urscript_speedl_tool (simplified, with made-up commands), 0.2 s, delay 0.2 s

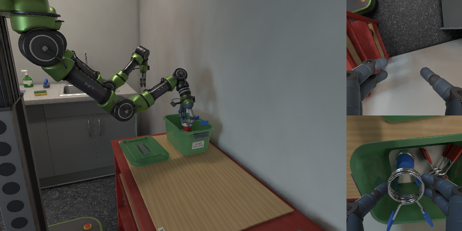R 89 424 1103, 10 99 6, -44 -1 90, 51, tips 0 -33 145, 12 35 147, -12 34 147. L -203 338 1622, 0 100 -1, -3 1 100, 54, tips 0 36 146, 12 -35 147, -12 -35 147. Base. Camera 598, 1 33 94, 100 -3 0

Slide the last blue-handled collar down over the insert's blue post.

right: speedl(in_tool([0.002, 0.000, 0.091, -0.01, 0.03, -0.01]), a=5)
right: rq_move(182)
right: set_thumb([0.000, 0.000, 0.000])
right: set_index([0.000, 0.000, 0.000])
right: set_middle([0.000, 0.000, 0.000])
left: speedl(in_tool([0.000, 0.000, 0.000, 0.00, 0.00, 0.00]), a=5)
left: rq_move(146)
left: set_thumb([0.000, 0.000, 0.000])
left: set_index([0.000, 0.000, 0.000])
left: set_middle([0.000, 0.000, 0.000])
set_base([0.000, 0.000, 0.00])
